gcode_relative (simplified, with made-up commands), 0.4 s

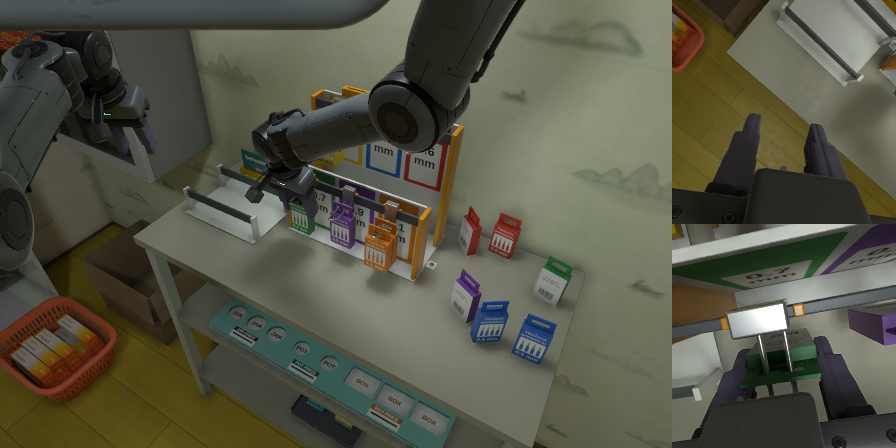R 435 -10 124, 24 -14 -96, -52 -85 0, 51. L 366 270 322, 34 0 -94, 0 -100 0, 40. Base. Camera -356 -109 753, 76 2 -65, 2 -100 -1

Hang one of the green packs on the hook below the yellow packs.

T1 G91 G1 X9.5 Y-5.7 Z-2.3 A0.0 B0.0 C0.0 S49.4
